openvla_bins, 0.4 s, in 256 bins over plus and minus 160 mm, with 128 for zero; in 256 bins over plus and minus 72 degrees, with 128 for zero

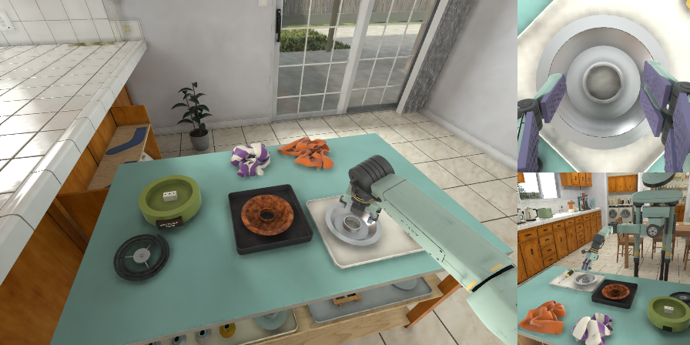R 303 114 717, 25 44 86, 84 35 -42, 72. Base. Head -22 40. Camera 642, 0 -77 -64

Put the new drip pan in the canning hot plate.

128 150 147 128 128 128 153 128 128 128 128 128
